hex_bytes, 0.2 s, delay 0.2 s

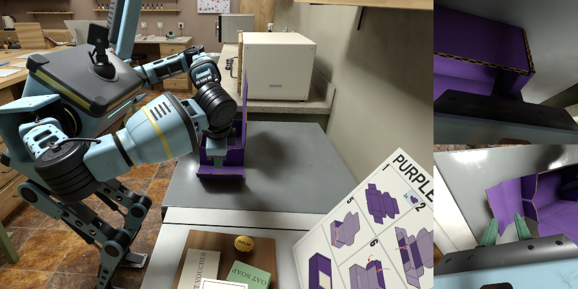R 5 382 629, 4 90 43, 5 -44 90, 36. L 43 471 971, 38 92 -1, 7 -1 100, 9. Base. Camera 491, 0 48 88, 100 0 0

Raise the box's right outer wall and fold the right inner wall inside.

7F57ED8FB800800800AD0800800800800800800EEE800800800
